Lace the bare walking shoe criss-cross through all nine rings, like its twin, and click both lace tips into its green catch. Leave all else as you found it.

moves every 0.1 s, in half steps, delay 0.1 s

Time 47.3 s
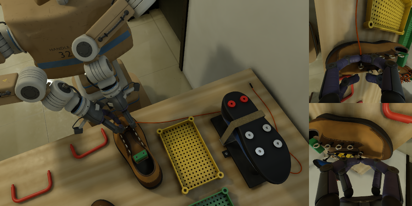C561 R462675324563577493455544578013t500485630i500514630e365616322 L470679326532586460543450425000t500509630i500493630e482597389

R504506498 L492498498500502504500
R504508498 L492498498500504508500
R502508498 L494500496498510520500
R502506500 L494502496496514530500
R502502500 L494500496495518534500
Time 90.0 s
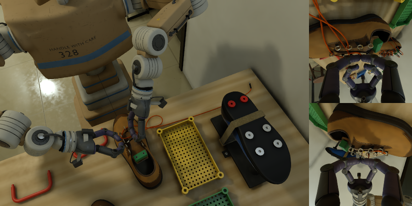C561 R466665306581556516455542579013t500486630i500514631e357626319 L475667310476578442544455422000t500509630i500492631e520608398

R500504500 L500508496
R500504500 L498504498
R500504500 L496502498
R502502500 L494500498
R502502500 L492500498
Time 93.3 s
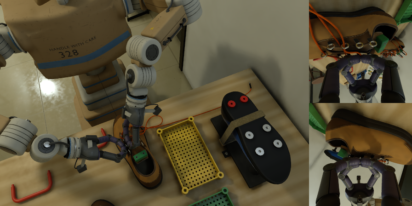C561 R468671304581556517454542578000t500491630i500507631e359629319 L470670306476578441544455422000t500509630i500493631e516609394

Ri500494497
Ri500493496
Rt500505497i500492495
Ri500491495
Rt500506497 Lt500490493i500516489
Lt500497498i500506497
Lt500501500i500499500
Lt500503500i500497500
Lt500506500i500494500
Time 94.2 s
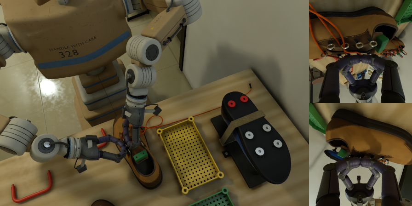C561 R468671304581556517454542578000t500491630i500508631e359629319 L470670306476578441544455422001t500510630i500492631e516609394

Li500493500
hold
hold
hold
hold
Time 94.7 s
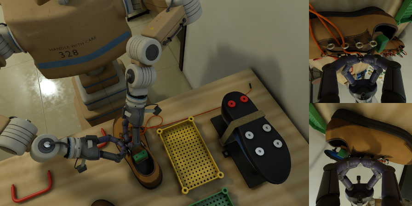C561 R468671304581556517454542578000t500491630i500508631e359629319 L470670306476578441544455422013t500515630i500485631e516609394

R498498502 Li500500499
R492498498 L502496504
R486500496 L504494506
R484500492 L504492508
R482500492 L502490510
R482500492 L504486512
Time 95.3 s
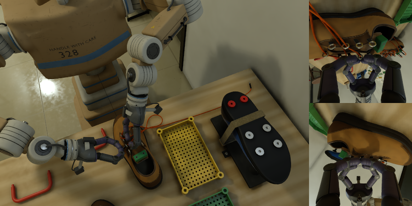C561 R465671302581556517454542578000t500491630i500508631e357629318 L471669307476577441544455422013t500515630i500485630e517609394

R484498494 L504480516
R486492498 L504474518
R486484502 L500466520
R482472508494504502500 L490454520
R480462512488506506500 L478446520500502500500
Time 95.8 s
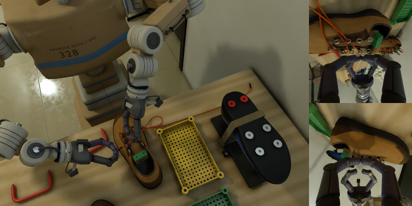C561 R461669301581557516455543578000t500491630i500508631e353628318 L471662311476577441544455422013t500515630i500485630e518605398

R478458512486508508500 L466450513494504504500
R480458512486508510500e488454510 L460462503488508512500e502496504
R480458512486508510500 L456474495484510516500
R482460512486508510500 L458480493482510516500
R488474510 L472488494488506512500
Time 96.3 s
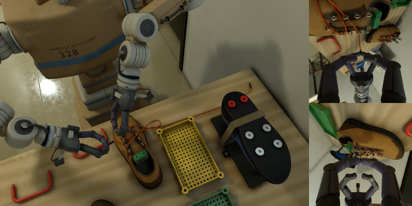C561 R455659303577564502457549576000t500491630i500508631e348617321 L461653311466569436543451424013t500515630i500485630e519603399

R494488506496502502500
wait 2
R500498502
hold
L500498504
R502498502
hold
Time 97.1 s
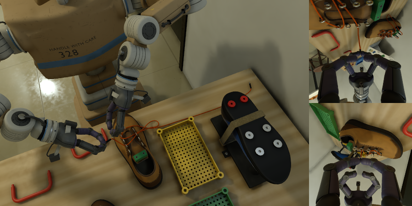C561 R455658304576565501457550575000t500491630i500508631e348616321 L459652310463566435543450425013t500515630i500485630e519605399

hold
hold
L498506496500500498500
L496516488
L496522484500500496500
L496518486
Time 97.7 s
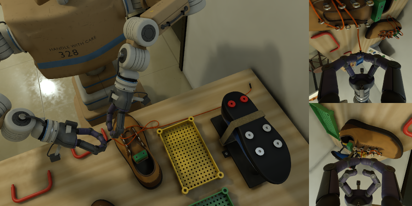C561 R455658304576565501457550575000t500491630i500508631e348616321 L459655308464567435543450425013t500515630i500485630e518606397

L496514490500498498500
L496508494
L498502498
L498498500500500500500
hold
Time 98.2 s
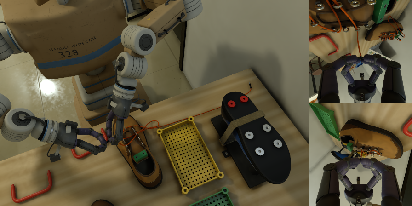C561 R455658304576565501457550575000t500491630i500508631e348616321 L458658306466568435543450425013t500515630i500485630e516607395

hold
Lt500495500i500505500
hold
Lt500495500i500505500
Lt500496500i500505500
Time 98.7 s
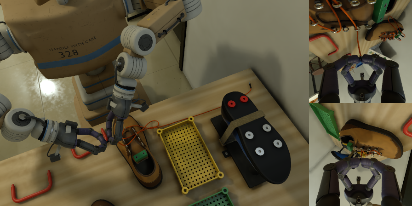C561 R455658304576565501457550575000t500491630i500508631e348616321 L458658305466568435543450425004t500510630i500490630e516607395

Lt500497500i500505500
Lt500496500i500505500
Lt500499498i500503498
Lt500494495i500510493
Lt500490491i500517487
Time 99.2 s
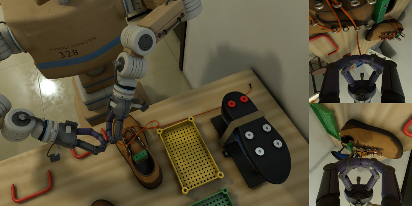C561 R455658304576565501457550575000t500491630i500508631e348616321 L458658306466568435543450425000t500509630i500492631e516607395

Lt500488491i500518486
Lt500487491i500519486
Rt500504497i500493495
Rt500501499i500497499
Rt500499500i500501500
Rt500497500i500503500
Rt500494500i500506500
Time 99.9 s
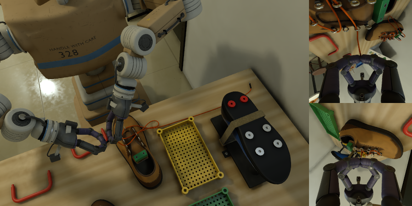C561 R455658304576565501457550575002t500490630i500508631e348616321 L458658305466568435543450425000t500508631i500492631e516607395

Ri500506500
hold
hold
R498496502 L502494504
R486492500 L508476514
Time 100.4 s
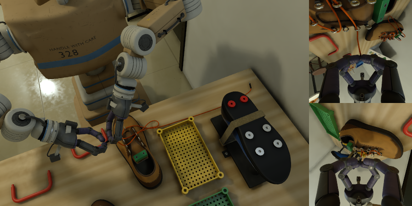C561 R455658304576565501457550575013t500485630i500514631e348616321 L458657306466568435543450425000t500508631i500492631e516607395

R474486496 L512452522498500498500
R470476492500500502500 L512426512490502496500
R476468492502500502500 L510408494480502492500
R484456490504500504500 L512396484476502492500
R490450490506502506500 L512390484474502492500
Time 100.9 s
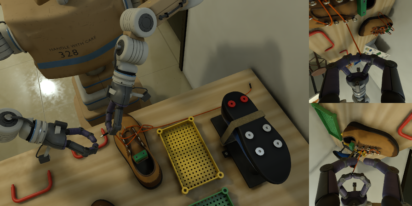C561 R449652301575566501456548576013t500485630i500514631e344613322 L461639306468561428539440431000t500508631i500492631e517599401

R496444492506502508500 L516390490476504492500e492466524
R498444494504502508500 L522388496476506494500e498468528
R498464498 L526390502476508494500
R500484500 L528392506476508494500
L530394508476508496500
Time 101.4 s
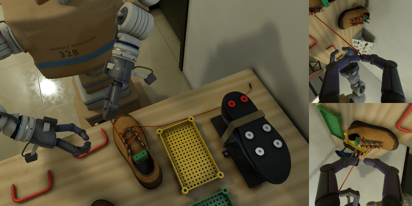C561 R448642299572569503455544578013t500485630i500514631e349606325 L467608304466546418531423444000t500508631i500492631e517592408

R500498502500500500500 L534400509478508496500
L542418517480506496500
L550440525482504496500
L567464533490502496500
L577488541496498496500
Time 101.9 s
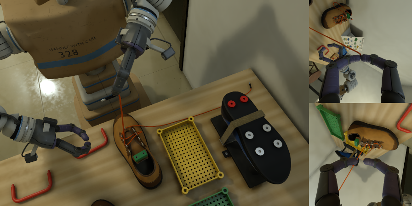C561 R448642299572569503455544578013t500485630i500514631e349606325 L479593309464536414526415454000t500508631i500492631e523590417

L581512547500496498500
L581530551502496498500e553526553
L573548553508494500500
L559562553512494502500
L543576551516494504500
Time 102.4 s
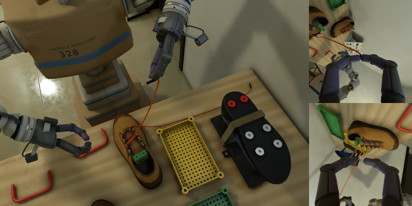C561 R448642299572569503455544578013t500485630i500514631e349606325 L498602321468539414528417452000t500508631i500492631e536597431

L529582548520494504500
L519588544522494504500
L511586538522492504500
L502582530526490502500e504506502
R500498504 L496578522532488499500e490488486
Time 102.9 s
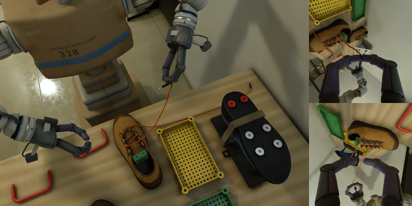C561 R449642299572569503455544578013t500485630i500514631e349606325 L503625331472553420535428440000t500508631i500492631e541604437

R516504510 L490570510534486495500
R536512517 L484568502536484495500
R548516521 L480562492536484495500
R550516523 L476556482534486495500
R550516523 L472552472524490496500
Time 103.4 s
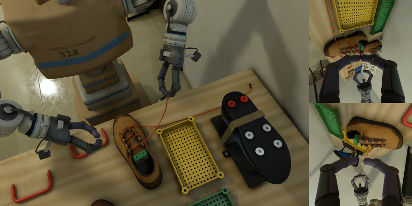C561 R458646303572569503455544578013t500485630i500514631e356607325 L500643331483576437542448426000t500508631i500492631e534598425

R548516523 L467550465514494498500
R548516523 L465544457508496498500
R548516523 L463538449506498498500
R548516523 L461538445504498498500
R544514519 L463534449504498498500
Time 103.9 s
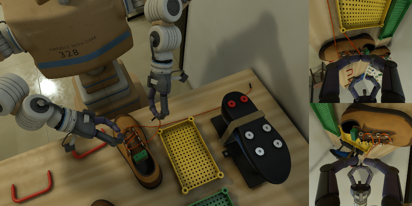C561 R471650309572569503455544578013t500485630i500514631e367609326 L491655319487582444544454423000t500508631i500492631e524599408

R528508516 L477520468
L490504490
hold
R498498502 L498496502
hold
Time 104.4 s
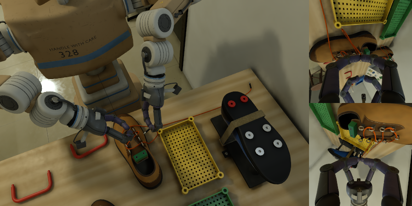C561 R474652310572569503455544578013t500485630i500514631e370610326 L488658315488582445544455422000t500508631i500492631e520600403

hold
hold
hold
hold
hold
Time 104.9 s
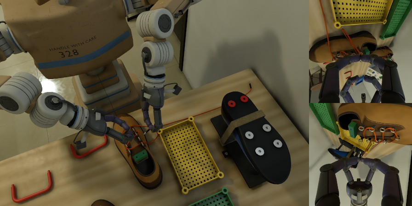C561 R474652310572569503455544578013t500485630i500514631e370610326 L488658315488582445544455423000t500508631i500492631e520600403

hold
hold
R506516496 L500504498494506510500
R516536490 L500512494490510520500
R522548488 L502518492486514524500
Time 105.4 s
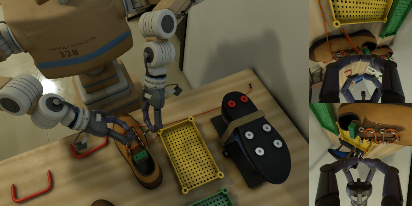C561 R477657309572569503455544578013t500485630i500514631e372612326 L488660313478578442544455423000t500508631i500492631e525604405

R518544488 L502518492486514524500e544546515
R510526494500502498500 L500516492484514524500
R502508498 L498514492486514524500
L498514492486514524500
R496498502500500500500 L500514490486512524500
